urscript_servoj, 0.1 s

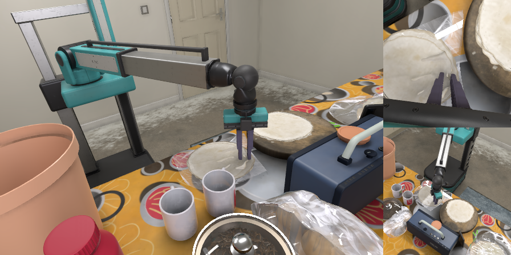R joints -25 87 366 0 -88 -120, 845 375 766, -1 -1 -100, 56 83 -1, 18. Torso joints 552. Camera 1330 -21 1246, -79 35 -50, 47 87 -12
servoj([-0.4422, 1.5247, 0.366, -0.0067, -1.5391, -2.1007])
rq_move(220)
set_torso([0.552])

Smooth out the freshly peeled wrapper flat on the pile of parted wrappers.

servoj([-0.4446, 1.5072, 0.368, -0.0068, -1.5213, -2.0982])
rq_move(204)
set_torso([0.551])
